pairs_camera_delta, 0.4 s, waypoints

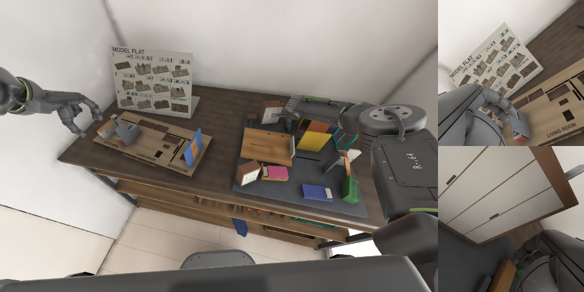R 340 -106 783, 25 64 73, 26 -77 59, 31, tips 13 9 105, 13 69 105, 5 37 55, -8 33 50, -18 33 45. L -331 -55 411, 0 62 79, -12 78 -61, 48, tips 12 -9 104, 20 -69 106, 5 -70 105, -8 -34 56, -18 -32 50. Base. Camera 584, 0 -61 -79

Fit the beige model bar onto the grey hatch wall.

R: position x=+1 y=-37 z=-47 grip=-15 thumb thumb_x=+1 thumb_y=+13 thumb_z=-1 index index_x=+1 index_y=-13 index_z=-1 middle middle_x=+0 middle_y=+1 middle_z=-2 ring ring_x=+0 ring_y=+1 ring_z=-1 little little_x=+0 little_y=+1 little_z=-1 | L: position x=+0 y=+0 z=+0 grip=+1 thumb thumb_x=+0 thumb_y=+0 thumb_z=+0 index index_x=-1 index_y=+0 index_z=+0 middle middle_x=+0 middle_y=+0 middle_z=+0 ring ring_x=+0 ring_y=+0 ring_z=+0 little little_x=+0 little_y=+0 little_z=-1 | base forward=+0 left=+0 turn_left=+0.0
